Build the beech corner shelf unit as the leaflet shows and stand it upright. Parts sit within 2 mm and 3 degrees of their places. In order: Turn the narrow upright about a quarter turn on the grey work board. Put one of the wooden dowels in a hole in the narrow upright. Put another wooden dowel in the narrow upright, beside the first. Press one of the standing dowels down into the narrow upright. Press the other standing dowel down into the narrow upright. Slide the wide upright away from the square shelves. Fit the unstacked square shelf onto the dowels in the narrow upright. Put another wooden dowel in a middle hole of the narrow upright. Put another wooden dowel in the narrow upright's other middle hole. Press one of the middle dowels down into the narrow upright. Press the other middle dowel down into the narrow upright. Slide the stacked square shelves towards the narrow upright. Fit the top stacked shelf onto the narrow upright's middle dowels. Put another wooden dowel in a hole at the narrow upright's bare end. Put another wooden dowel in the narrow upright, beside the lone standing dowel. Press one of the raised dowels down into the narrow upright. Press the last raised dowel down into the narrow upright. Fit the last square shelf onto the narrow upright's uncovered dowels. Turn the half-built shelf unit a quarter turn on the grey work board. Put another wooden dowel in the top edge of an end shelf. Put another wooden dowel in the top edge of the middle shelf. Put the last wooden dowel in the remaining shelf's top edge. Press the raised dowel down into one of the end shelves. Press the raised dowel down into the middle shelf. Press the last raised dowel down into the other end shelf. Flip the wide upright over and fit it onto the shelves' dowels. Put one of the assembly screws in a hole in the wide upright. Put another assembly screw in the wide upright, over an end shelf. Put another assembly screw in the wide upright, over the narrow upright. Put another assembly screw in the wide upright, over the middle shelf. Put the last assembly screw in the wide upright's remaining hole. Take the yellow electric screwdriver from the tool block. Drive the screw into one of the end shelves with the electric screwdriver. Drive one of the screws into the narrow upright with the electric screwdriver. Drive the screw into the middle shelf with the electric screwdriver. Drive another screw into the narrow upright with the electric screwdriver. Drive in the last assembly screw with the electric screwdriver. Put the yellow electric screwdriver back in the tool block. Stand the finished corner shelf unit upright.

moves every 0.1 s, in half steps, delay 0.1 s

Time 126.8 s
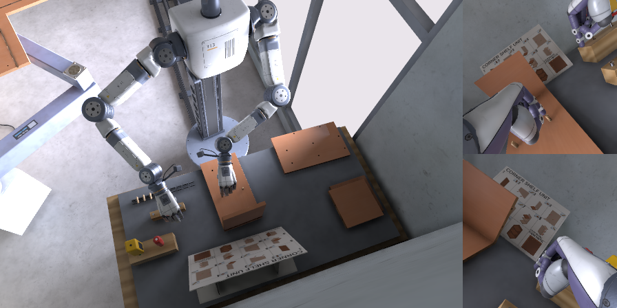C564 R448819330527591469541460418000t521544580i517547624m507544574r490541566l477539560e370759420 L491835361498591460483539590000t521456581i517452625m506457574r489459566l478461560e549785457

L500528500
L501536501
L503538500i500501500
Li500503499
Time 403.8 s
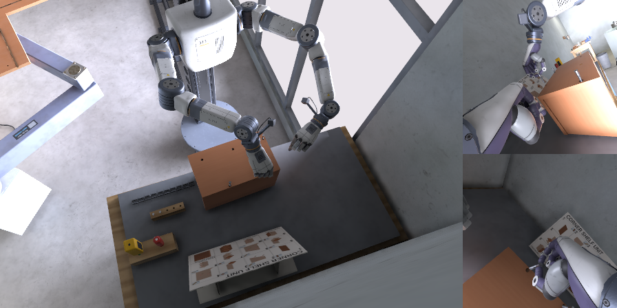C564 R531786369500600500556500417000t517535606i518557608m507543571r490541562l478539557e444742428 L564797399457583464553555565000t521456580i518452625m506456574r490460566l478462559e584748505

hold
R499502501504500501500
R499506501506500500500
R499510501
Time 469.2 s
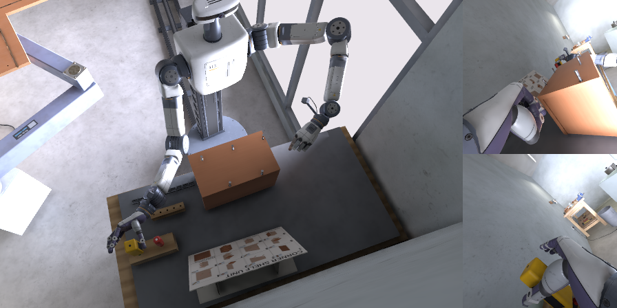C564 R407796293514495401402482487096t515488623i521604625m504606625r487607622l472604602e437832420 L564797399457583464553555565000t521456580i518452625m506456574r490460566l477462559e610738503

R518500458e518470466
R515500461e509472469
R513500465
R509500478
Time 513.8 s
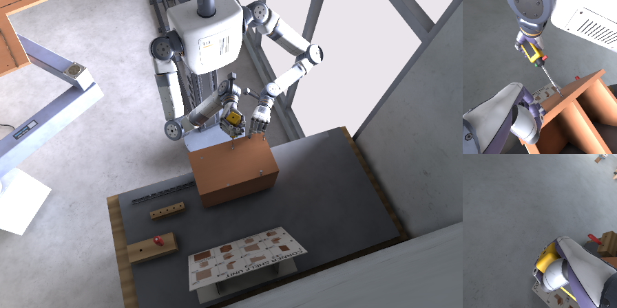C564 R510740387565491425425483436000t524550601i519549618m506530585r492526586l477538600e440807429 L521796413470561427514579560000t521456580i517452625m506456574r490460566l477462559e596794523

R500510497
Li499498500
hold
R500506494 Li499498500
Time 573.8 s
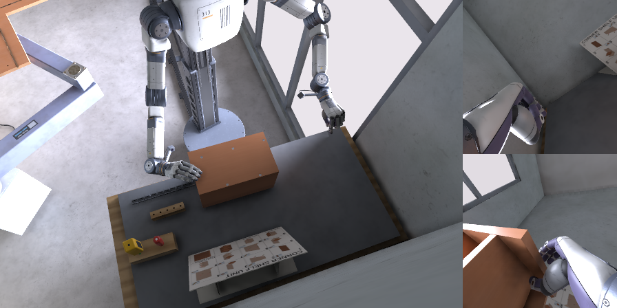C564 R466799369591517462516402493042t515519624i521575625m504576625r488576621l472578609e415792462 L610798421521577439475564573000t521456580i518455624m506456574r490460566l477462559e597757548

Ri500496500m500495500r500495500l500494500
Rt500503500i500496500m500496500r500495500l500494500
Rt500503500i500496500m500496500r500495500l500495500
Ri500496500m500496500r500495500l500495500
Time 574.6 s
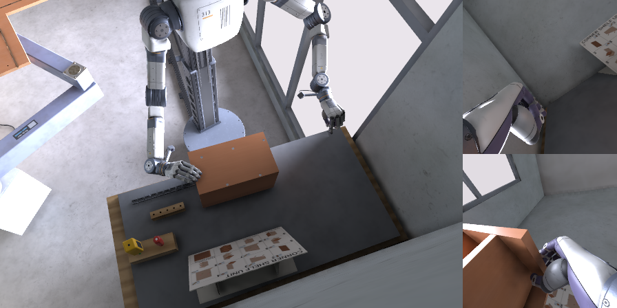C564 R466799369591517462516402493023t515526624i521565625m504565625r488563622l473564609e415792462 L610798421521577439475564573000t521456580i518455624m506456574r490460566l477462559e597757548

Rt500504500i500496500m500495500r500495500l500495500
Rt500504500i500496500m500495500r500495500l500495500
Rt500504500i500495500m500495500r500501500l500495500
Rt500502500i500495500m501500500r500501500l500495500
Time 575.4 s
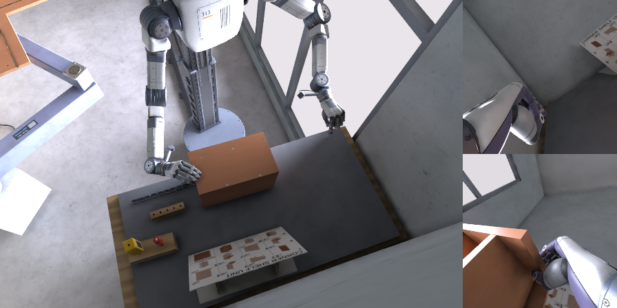C564 R466799369591517462516401493011t515533624i519559625m503559625r487559621l472556609e415792462 L610798421521577439475564573000t521456580i518455624m506456574r490460566l477462559e597757548

R503494500500500503500i500475488m501486494r501494498
R508484503500500506500i503475488r501494498l500499500
R520468506497498508500t507544474m501486494
R532448510494498514500i499477489
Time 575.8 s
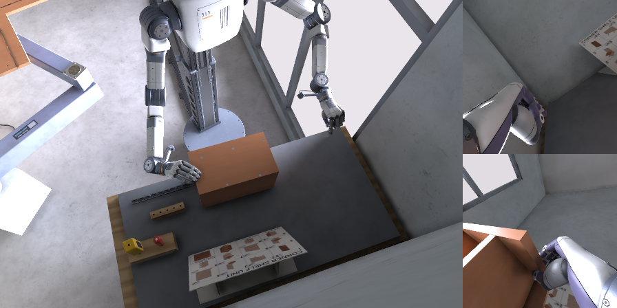C564 R467798369590521462520402494010t516532624i521556624m504557624r488557621l472555609e414792463 L609798420521577439476564573000t521456580i518455624m506456574r490460566l477462559e597757548

R546432516493500518500
R558420522493500524500
R568416524491498528500e474496511
R576414524490498530500
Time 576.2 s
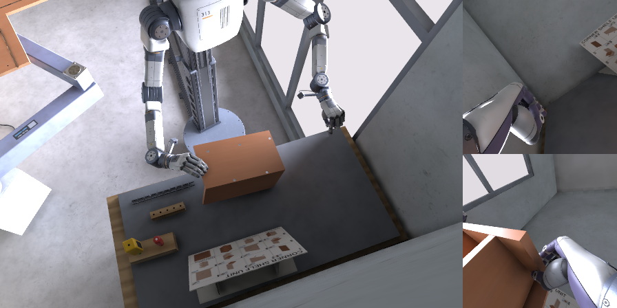C564 R477784372586533460536407499010t516532624i520557624m504557625r488557621l472555609e409792467 L610798421521577439475564573000t521456580i518455624m506456574r490460566l477462559e597757548

R584416527491500531500
R591418528490500532500
R597424531490498532500e460466441
R601432530490498532500e469458422
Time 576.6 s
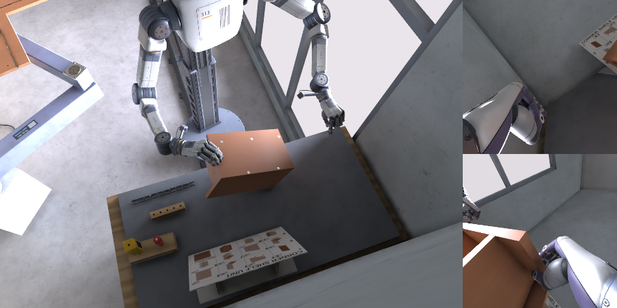C564 R493769377576549457556417506010t516532624i520557625m504557625r488557621l472555609e401787459 L610798421521577439475564573000t521456580i518455624m506456574r490460566l477462559e597757548

R603440531492500532500e484454412
R604448533492500532500e518464415
R608454531491500531500
R610462530491500531500
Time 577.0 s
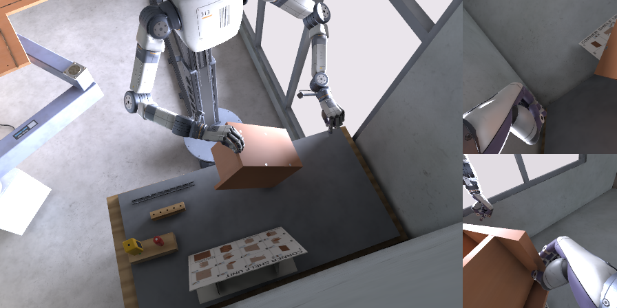C564 R512759384564562454573433512010t516532624i520557625m504557625r488557621l472555609e404780443 L609798421521577439475564573000t521456580i518455624m506456574r490460566l478462559e597757548

R610468530491500534500
R610476530491502534500
R611482529492502532500e624478455
R611490529492502532500e621470461
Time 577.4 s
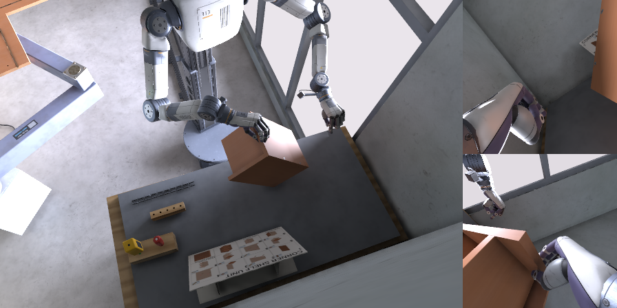C564 R534754391548571449587453516010t516532624i520557625m505558625r488558621l472555609e429777433 L610798421521577439475564572000t521456580i518455624m506456574r490460566l477462559e597757548

R607498527491502531500e619464471
R608506529490500532500e618460481
R604512527492500532500t504545474e604446478
R599516524492500530500e589438477
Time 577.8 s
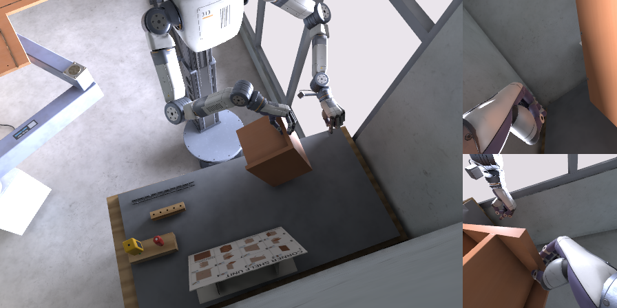C564 R556754398531576443595475519010t516533624i520558625m505558625r488558621l472555609e452769428 L610798421521577439475564572000t521456580i518455624m506456574r490460566l477462559e598757548

R585520518493502527500e575438480
R575522517493502524500e568438484
R565522515494502523500e567448497
R558522514495500521500e562456507
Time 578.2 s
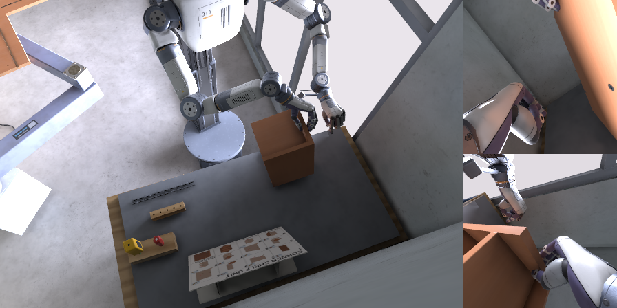C564 R573758403517577438598494519010t516534624i520559625m504559625r488558621l472555609e468756425 L610799421521577439475564573000t521456580i518455624m506456574r490460566l477462559e597757548

R551524512495500518500t503543475i499475488e552456505
R542522512497500514500e541454499
R534520509498502513500e535454499
R530518508498502513500e534454501
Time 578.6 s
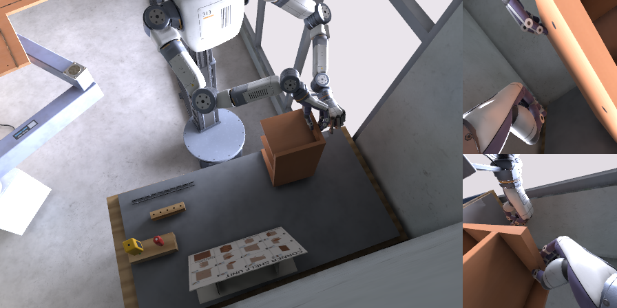C564 R583763406508576436598506520010t516534623i521559625m504559625r488558622l472555609e478747426 L610799421521577439475564573000t521456580i518455624m506456574r490460566l477462559e597757548

R523516506497500511500e531460503
R517514506500500508500e524470505
R510510504500502506500e515478504
R506508503e510484502
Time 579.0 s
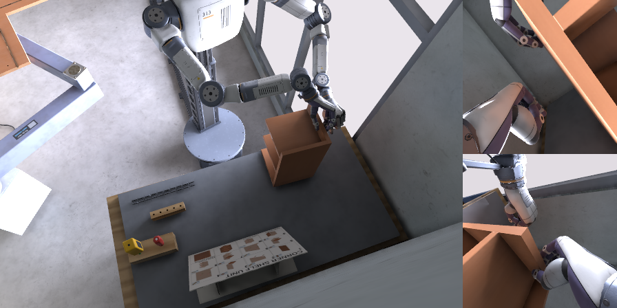C564 R588765407503575434597513519010t516534623i521559625m504559625r488558621l472555609e483740427 L610799421521577439475564573000t521456580i518455624m506456574r490460566l477462559e597757548

R504508504501500501500e504488499
Re503496500
R500506506503500503500
R498506507
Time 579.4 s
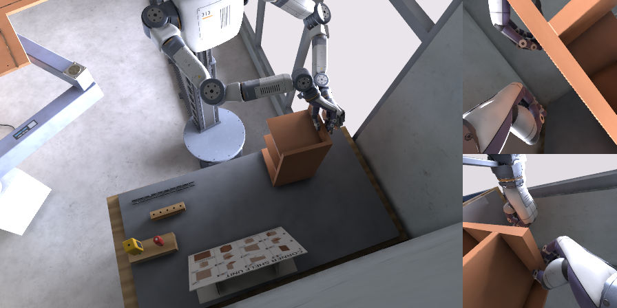C564 R589766406502575433597514519010t516534623i521559625m504559625r488558621l472555609e484738427 L610799421521577439475564573000t521456580i518455624m506456574r490460566l478462559e597757548

hold
Rt501524491i500486495m500492497r500497499
Rt499500500i500499500m500499500r500500501
Rt500498500i500502500m500502500r500502500l500502500
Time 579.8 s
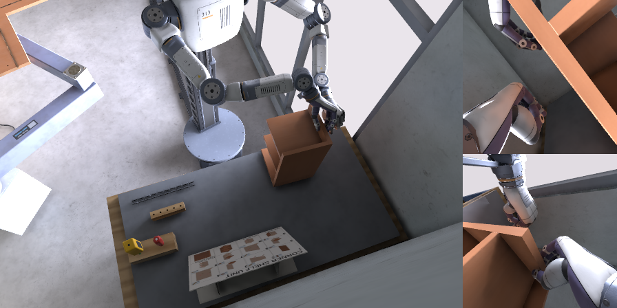C564 R589766406502575434597514519012t515533624i521559626m504559626r487558622l472555609e484738427 L610799421521577439475564573000t521456580i518455624m506456574r490460566l477462559e597757548

Rt500497500i499504500m500504500r500505500l500505500
Rt501491499i500510499m500510499r500509500l499514500
Rt500482500i500520499m500516499r501514499l500521500
Rt500486500i500516499m500515499r500512500
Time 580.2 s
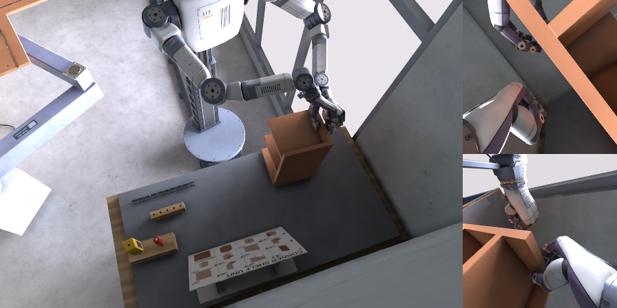C564 R589766407502575434597514519031t515524624i521570625m504569625r487567622l471568609e484738428 L610798421521577439475564573000t521456580i518455624m506456574r490460566l477462559e597757548

Ri500508500m500509500r500511500l501512500
hold
hold
R500490508
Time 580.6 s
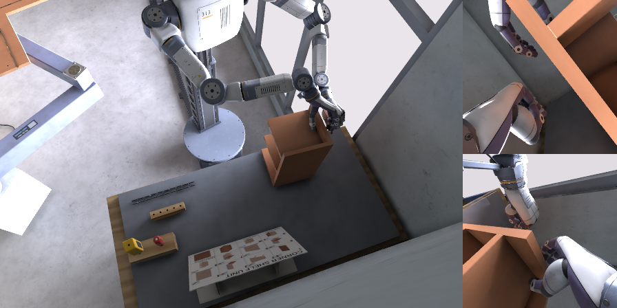C564 R589766407502575434597514519048t515515624i521578625m504578625r487578622l472580609e484738428 L610798421521577439475564573000t521456580i518455624m506456574r490460566l477462559e597757548

R500472520e500476492
R500458531e503458486
R498454533e502450484
R485452537e493448479
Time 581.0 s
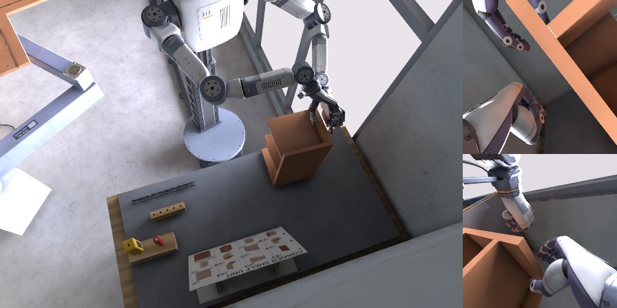C564 R588759412502575434597514519048t515515624i521578625m504578625r487578622l472580609e485731425 L610798421521577439475564573000t521456580i518455624m506456574r490460566l477462559e597757548

R464450538e478460471
R432456536e457500467
R399466531e440540467
R379474525e428558469
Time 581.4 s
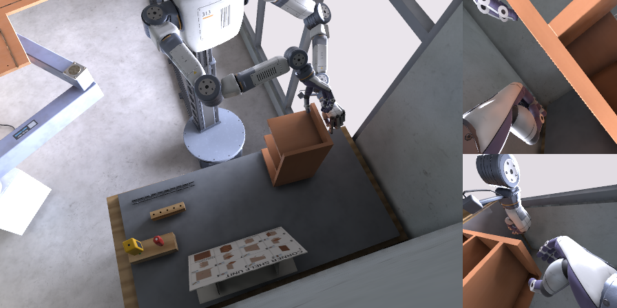C564 R575750420502575434597514519048t515515624i521578625m504578625r487578622l472580609e477730419 L610799421521577439475564572000t521456580i518455624m506456574r490460566l477462559e597757548

R372478523e428556475
R388480522e438546482
R409484518e452534488
R442490512e472518494
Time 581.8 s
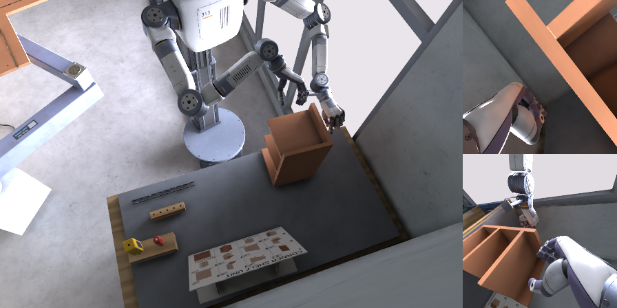C564 R552746424503575434597513519048t515515624i521578625m504578625r487578622l472580609e464740414 L610798421521577439475564573000t521456580i518455624m506456574r490460566l477462559e598757548

R474496505e487510498
R494500500
hold
hold
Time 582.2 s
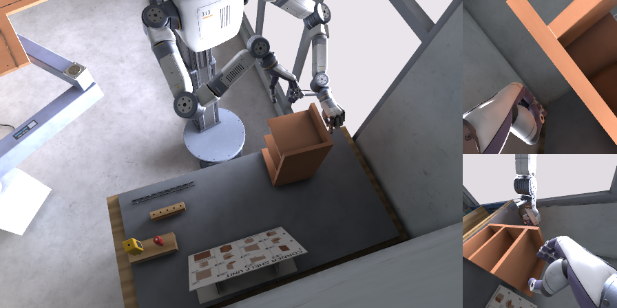C564 R549745425502575434597514519048t515515624i521578625m504578625r487578622l472580609e462741414 L610798421521577439475564573000t521456580i518455624m506456574r490460566l477462559e597757548

hold
hold
hold
hold
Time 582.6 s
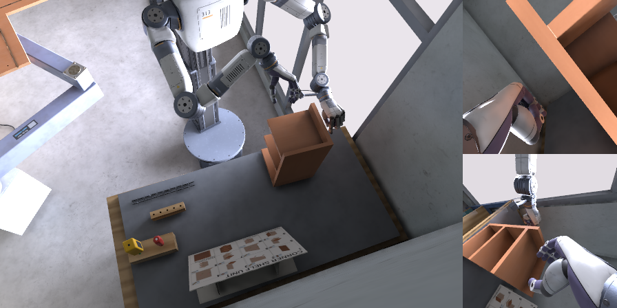C564 R549745425502575434597514519048t515515624i521578625m504578625r487578622l472580609e462741414 L610798421521577439475564573000t521456580i518455624m506456574r490460566l478462559e597757548

R500500500
hold
hold
hold
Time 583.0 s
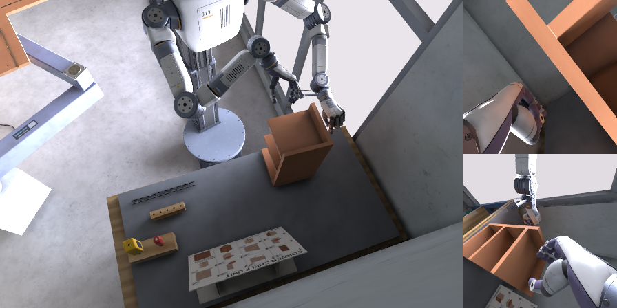C564 R549745425502575434597514519048t515515624i521578625m504578625r487578622l472580609e462741414 L610798421521577439475564573000t521456580i518455624m506456574r490460566l477462559e597757548

done
